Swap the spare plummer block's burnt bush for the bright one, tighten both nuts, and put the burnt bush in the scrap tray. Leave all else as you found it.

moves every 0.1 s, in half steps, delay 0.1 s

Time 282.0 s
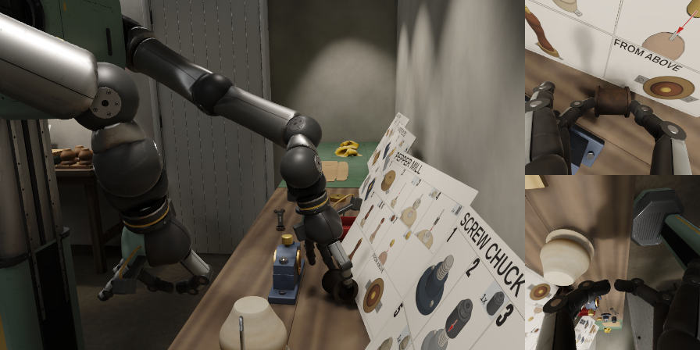C511 R465573396509590542402500520004t500488629i523602629m500510631r477602630e396468349 L534593448531595509527500404047t500533645i523414642m500469646r477415641e471505507

L495464507i500505502r500506503
L493454512
L494448515i500504502
L494454515
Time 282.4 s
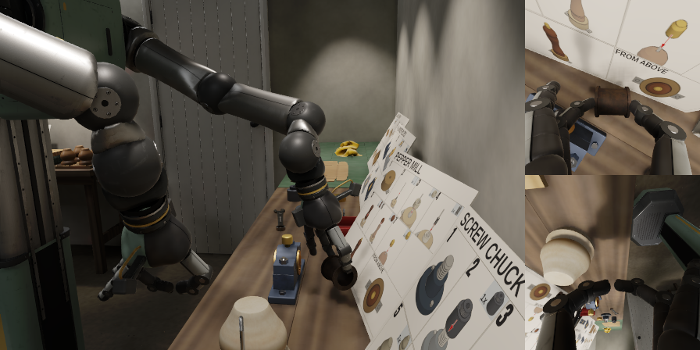C511 R465572396509590542402500520004t500488629i523602629m500510631r477602630e396468349 L534585450531595508527500404047t500533645i523420644m500469646r477421645e474504510

L496464509
L495480507
L497490503
L497494503
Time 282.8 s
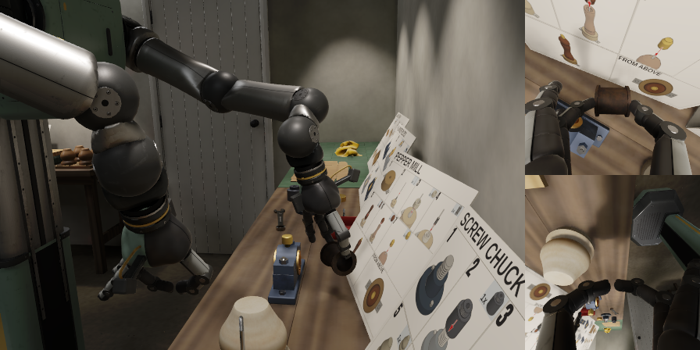C511 R465572396509590542402500520004t500488629i523602629m500510631r477602630e396468349 L534579451531595508527500404047t500533645i523421645m500469646r477422645e475504513

hold
hold
hold
hold
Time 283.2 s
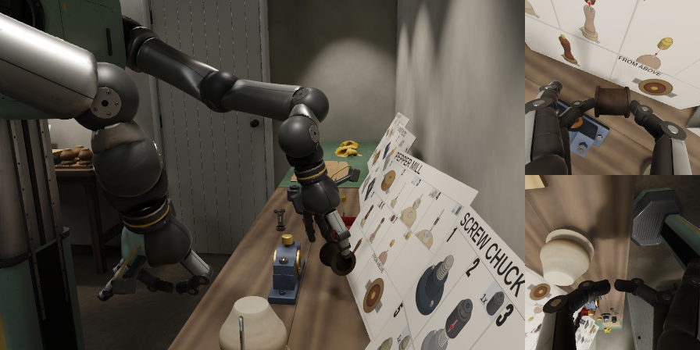C511 R465572396509590542402500520004t500488629i523602629m500510631r477602630e396468349 L534579451531595508527500404047t500533645i523421645m500469646r477422645e475503513

hold
hold
L499496504
hold
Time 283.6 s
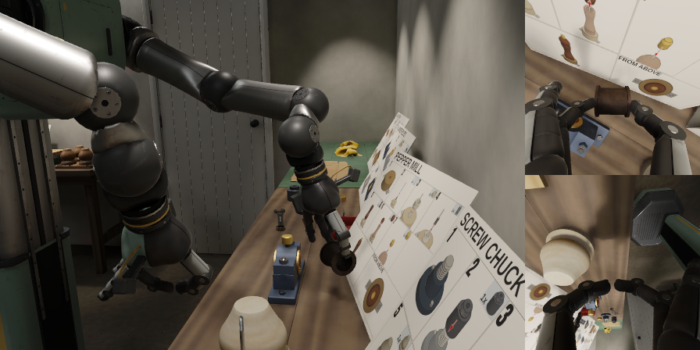C511 R465573396509590542402500520004t500488629i523602629m500510631r477602630e396468349 L534579451531595508527500404047t500533645i523421645m500469646r477422645e475503512

L497496503
hold
hold
Le503480486
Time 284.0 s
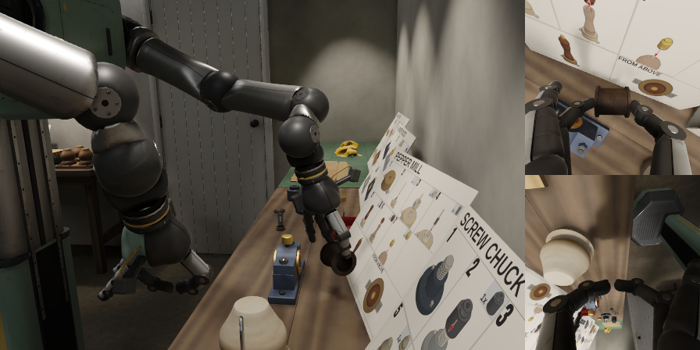C511 R465572396509590542402500520004t500488629i523602629m500510631r477602630e396468349 L534579451531595508527500404047t500533645i523421645m500469646r477422645e475503512

Le506466481
Le506462479
Le507454477
Le503462477
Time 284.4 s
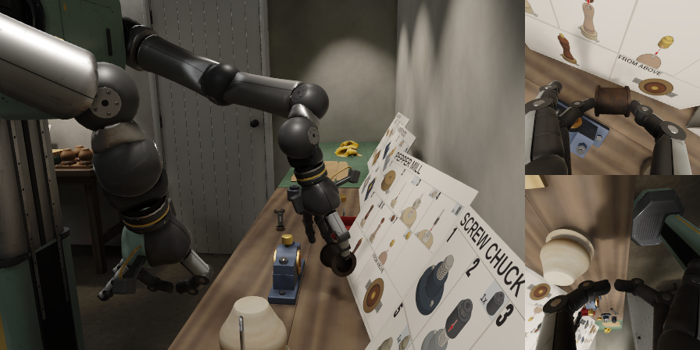C511 R465572396509590542402500520004t500488629i523602629m500510631r477602630e396468349 L534579450531595508527500404047t500533645i523421645m500469646r477422645e477496510

Le498472478
Le496472477
Le498466473
Le497456469
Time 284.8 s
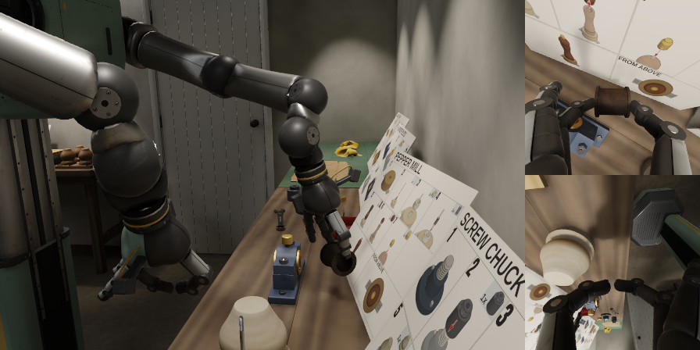C511 R465573396509590542402500520004t500488629i523602629m500510631r477602630e396468349 L534579451531595509527500404047t500533645i523421645m500469646r477422645e477495509

Le499446465
L497496503e499440459
Le498448467
L497490518502498501500
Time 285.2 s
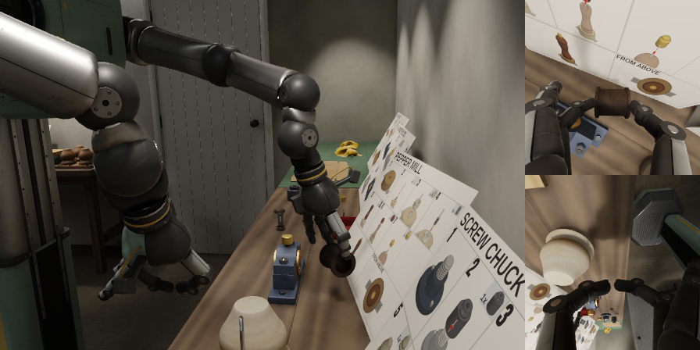C511 R465573396509590542402500520004t500488629i523602629m500510631r477602630e396468349 L534580450531595509527500404047t500533645i523422645m500469646r477422645e478488506

L489484534499496502500e524476527
L485476559499492502500e539472559
L483468581501490503500e543476582
L483464592499488502500e541468585
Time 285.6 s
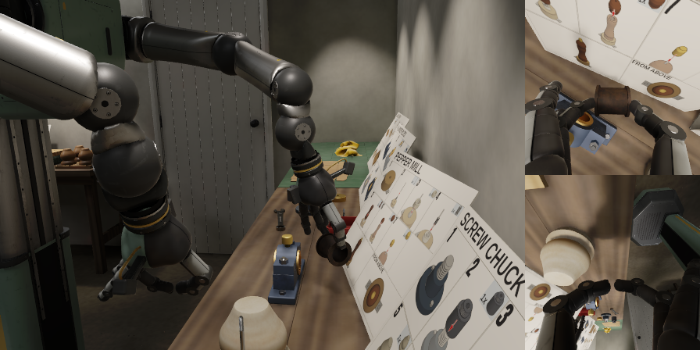C511 R465573396509590542402500520004t500488629i523602629m500510631r477602630e396468349 L532576458530595510531500405047t500533645i523422645m500469646r477422645e483482513

L488466601500486500500e536448583
L492472600501486503500e525436572
L500478603501486503500e519448572
L507482602499486502500
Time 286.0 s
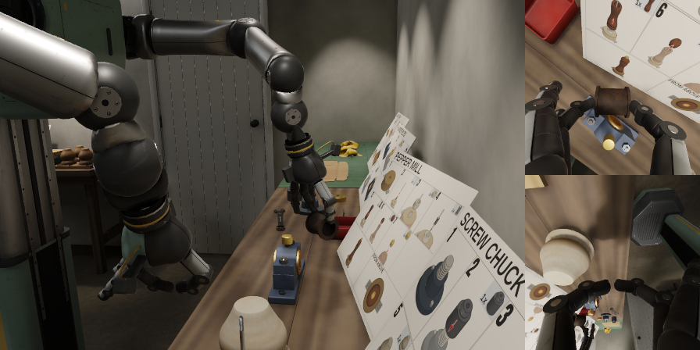C511 R465572396509590542402500520004t500488629i523602629m500510631r477602630e396468349 L531569482529595513541500409047t500533645i523422645m500469646r477422645e492469537

L514490605501486503500
L521494603501486503500
L527498601500488500500
L531504596500488500500
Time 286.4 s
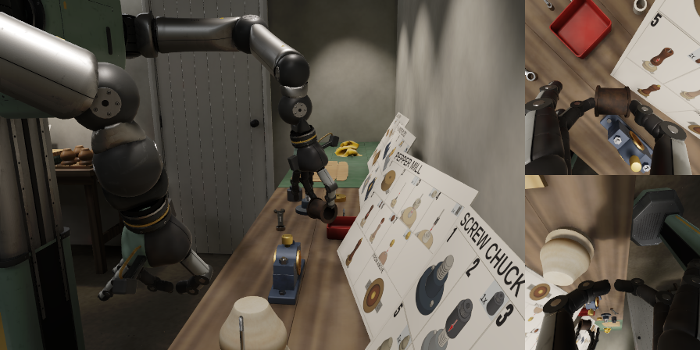C511 R465573396509590542402500520004t500488629i523602629m500510631r477602630e396468349 L535569502526595515549500413047t500533645i523422645m500469646r477422645e494467550

L536508594502486501500
L543514592500486500500
L549520588500488500500
L550524585500488500500
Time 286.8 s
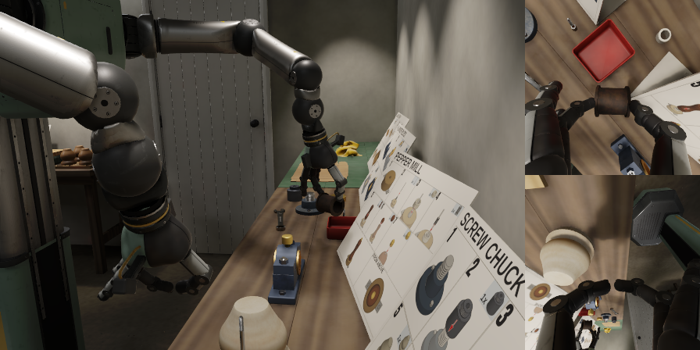C511 R465572396509590542402500520004t500488629i523602629m500510631r477602630e396468349 L545573524524595518559501419047t500533645i523422645m500469646r477422645e492469565

L554528580501488498500
L552528568501488498500
L543526554501490498500
L531516536501494498500
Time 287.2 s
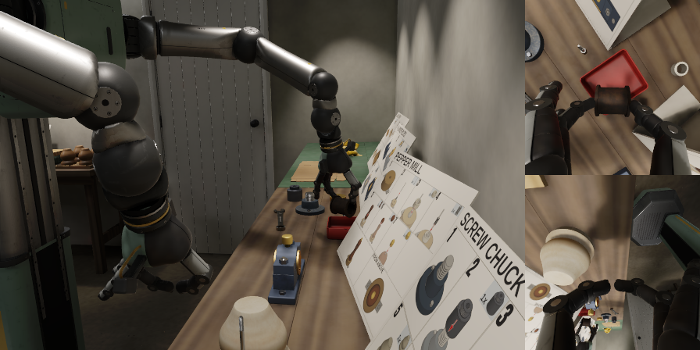C511 R465572396509590542402500520004t500488629i523602629m500510631r477602630e396468349 L556579539523595521566501425047t500533645i523422645m500469646r477422645e492474567

L514506519
hold
L497496501
hold
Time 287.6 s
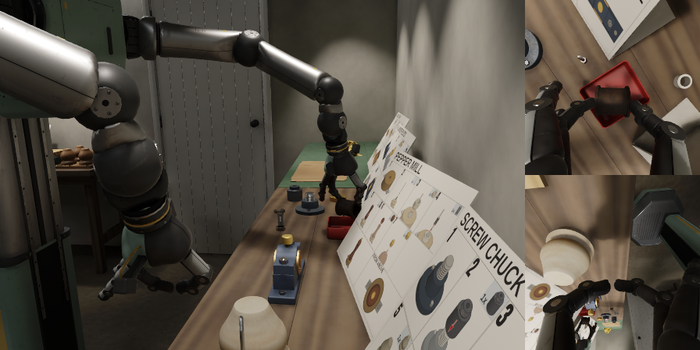C511 R465572396509590542402500520004t500488629i523602629m500510631r477602630e396468349 L559581541523595521566501425047t500533645i523422645m500469646r477422645e492475566

hold
hold
hold
hold
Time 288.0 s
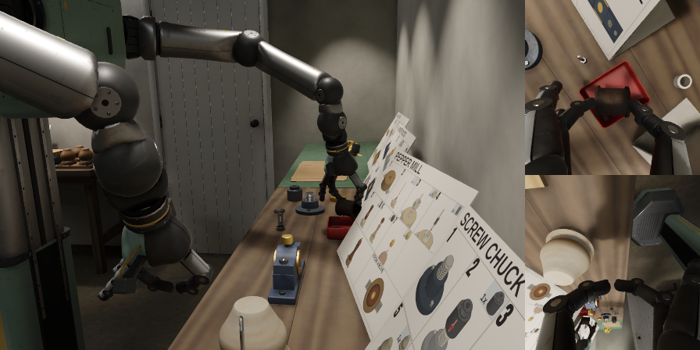C511 R465572396509590542402500520004t500488629i523602629m500510631r477602630e396468349 L559581541523595521566501425047t500533645i523422645m500469646r477422645e492475566

L496496499
hold
L497496501
hold
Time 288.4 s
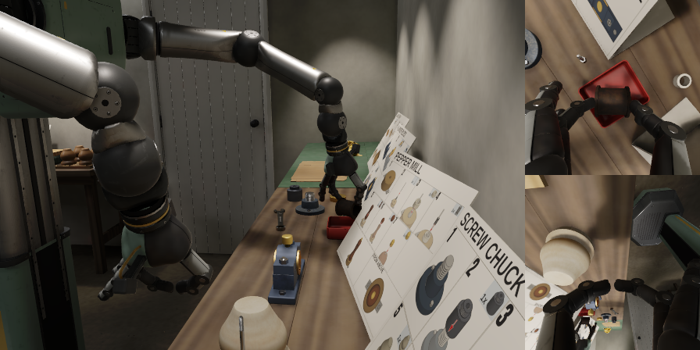C511 R465572396509590542402500520004t500488629i523602629m500510631r477602630e396468349 L559581541523595521566501425047t500533645i523422645m500469646r477422645e492475566

hold
L499516502
L502534501498498499500
L502538501
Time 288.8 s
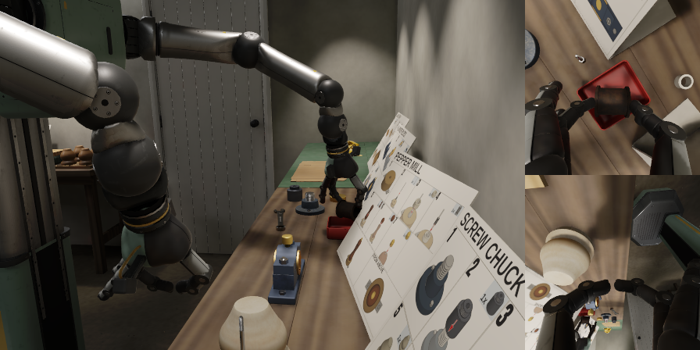C511 R465572396509590542402500520004t500488629i523602629m500510631r477602630e396468349 L559585541522595521567501426047t500533645i523422645m500469646r477422645e492478564

L502530501
L499520502
L499512502
L497510501
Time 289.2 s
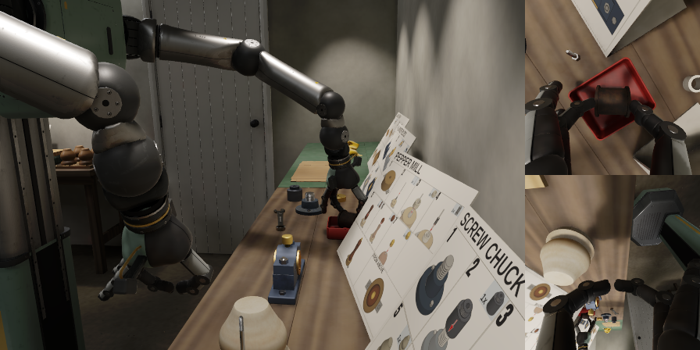C511 R465572396509590542402500520004t500488629i523602629m500510631r477602630e396468349 L560591541522595521567500426047t500533645i523422645m500469646r477422645e491482561

L497508503
L497504503
hold
L497498501
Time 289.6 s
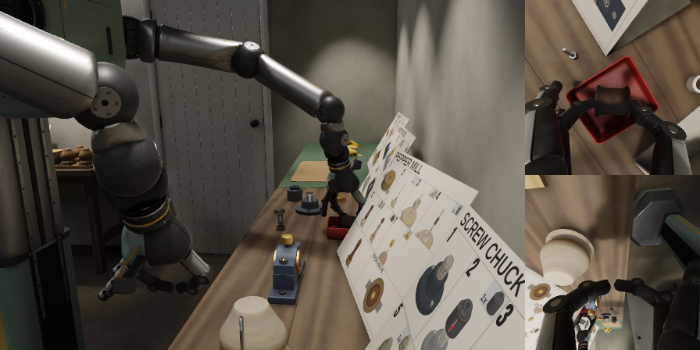C511 R465572396509590542402500520004t500488629i523602629m500510631r477602630e396468349 L560593541523595521567500426047t500533645i523422645m500469646r477422645e491483560

hold
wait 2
Rt500496500m500504500 Lt500488497m500520495
Rt500493500m500507500 Lt500501500m500501500
Rt500490501m500510500 Lm500499500
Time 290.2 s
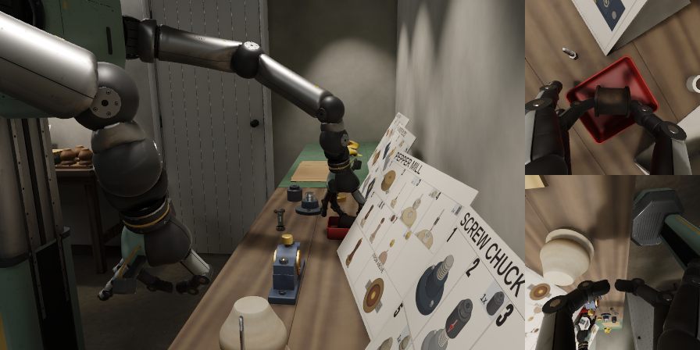C511 R465572396509590542402500520007t500487629i523602629m500512631r477602630e396468349 L560593541523595521567500426048t500534645i523422645m500468646r477422645e491483560

Rt500489500m500511500
Rt500488500m500512500 Lt500501500
Rt500488500m500512500 L497496503m500500499
Rt500487504m500512504 L497492503t500505500i500498499m500496500r500498499
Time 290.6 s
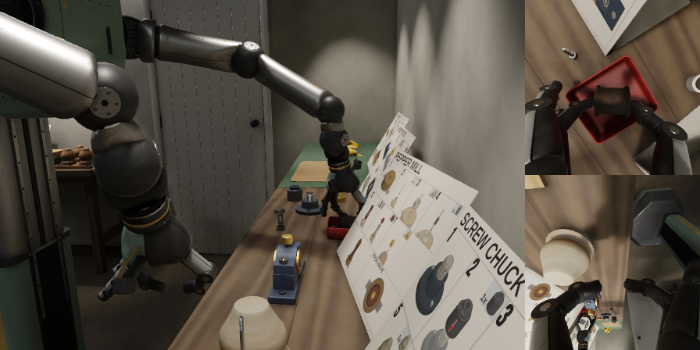C511 R465573396509590542402500520036t500473629i523602629m500526631r477602630e396468349 L560592541523595521567500426052t500536645i523422645m500466646r477422645e491483560

Rt500487508m500512508 L497484503t500509500i500487493m500491500r500487493
Rt500488511m500510510 L497464503t500509500i500484490m500491500r500486492
Rt500492509m500507508 L494444504t500506500i500484489m500494500r500484490
L473430509i500488491r500487491
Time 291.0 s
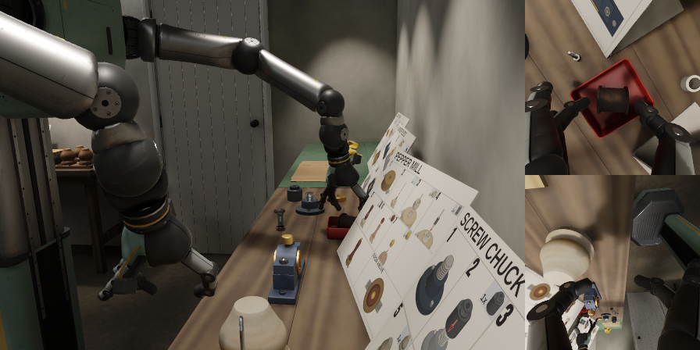C511 R465573396509590542402500520061t500460637i523602629m500539640r477602630e396468349 L560587541523595521567500426067t500543645i523409638m500458646r477410639e491480562

Rt500496503 L448426516i500492494r500490492
Rt500499500 L427436522i500495496
L412446527i500497497r500497497
Rt500502499 L407454528
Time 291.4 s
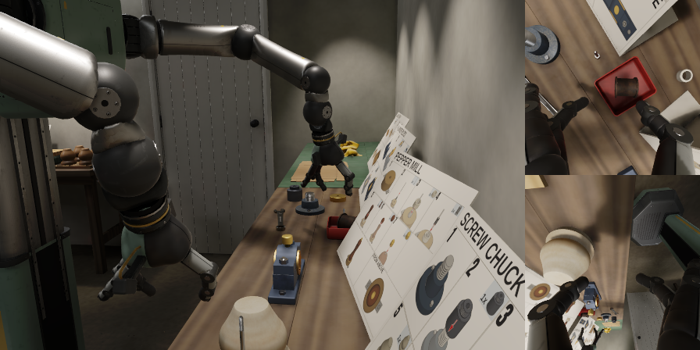C511 R465572396509590542402500520068t500456642i523602629m500541643r477602630e396468349 L545571545524595521567500425070t500544645i523399630m500457646r477401632e488468581

L412456527
L425462522
L444472516e484476528
L468486509e494480509
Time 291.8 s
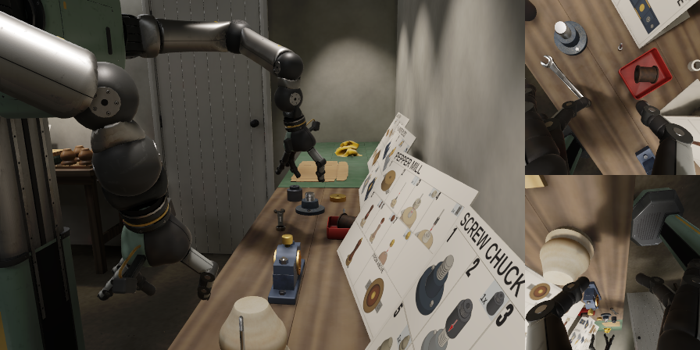C511 R465572396509590542402500520067t500457641i523602629m500541643r477602630e396468349 L530563550524595521567499425070t500544645i523398629m500457646r477400632e482462593

Lr500496496
hold
Lr500497498
L497498503499500502500
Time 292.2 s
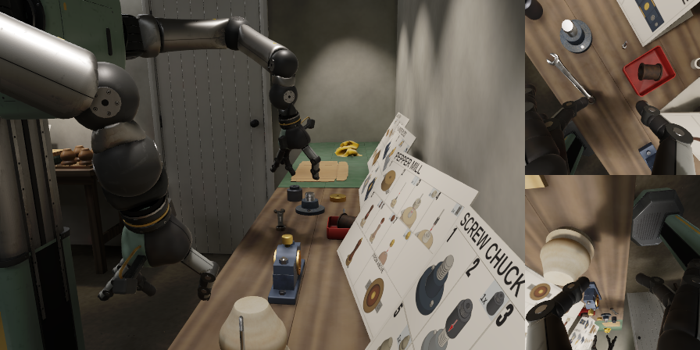C511 R465572396509590542402500520066t500457641i523602629m500541643r477602630e396468349 L529563550523595521567500426070t500544645i523398629m500457646r477400631e482461593

L497498503r500497497
R497498503
R497498503 Lr500499499
hold
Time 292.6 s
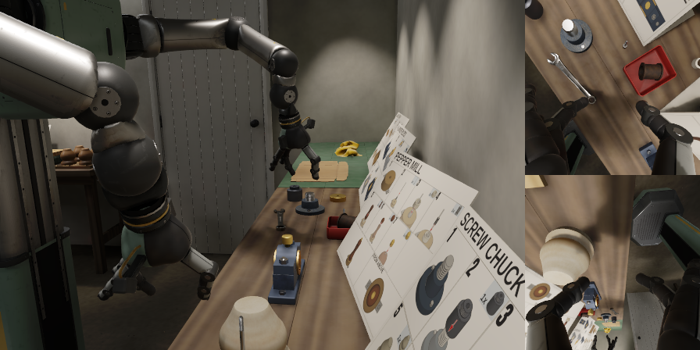C511 R465572396509590542402500520066t500457641i523602629m500541643r477602630e396468349 L528562550523595521567500426070t500544645i523398629m500457646r477397629e482461593

hold
hold
hold
hold
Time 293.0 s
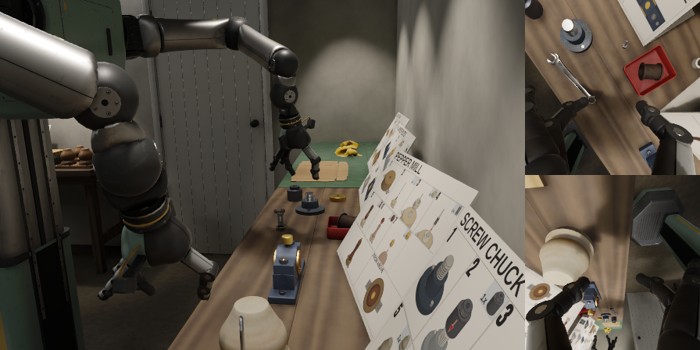C511 R465572396509590542402500520066t500457641i523602629m500541643r477602630e396468349 L528563550523595521567500426070t500544645i523398629m500457646r477397629e482461593

hold
hold
hold
hold
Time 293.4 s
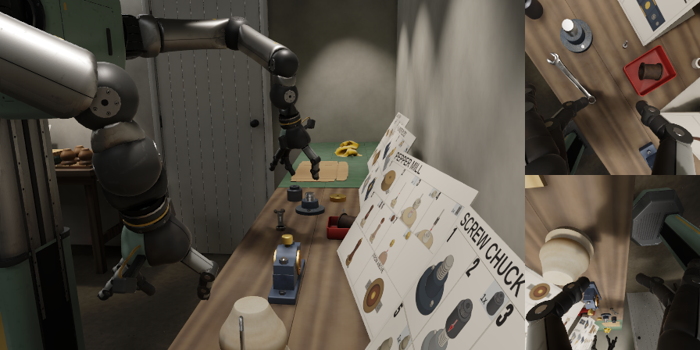C511 R465572396509590542402500520066t500457641i523602629m500541643r477602630e396468349 L528563550523595521567500426070t500544645i523398629m500457646r477397629e482461593

done
